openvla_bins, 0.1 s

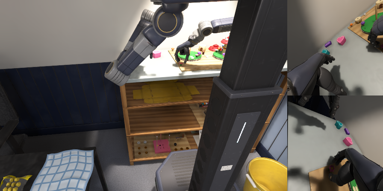R 244 -224 1043, 4 83 56, -75 -34 56, 33, tips 15 23 124, 24 70 125, 6 71 125, -10 40 66, -22 39 60. L 36 -253 971, 4 83 55, 11 54 -83, 96, tips 15 12 123, 21 -106 124, 4 -106 125, -13 -107 122, -28 -104 102. Base. Camera 1303, -3 -83 -55

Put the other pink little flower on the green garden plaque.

128 130 130 128 128 128 85 128 128 128 128 128 128 128 128 128 128 128 128 128 128 128 128 128 128 128 128 128 255 128 128 128 128 128 128 128 128 128 128 128 128 128 128 128 128 128 128
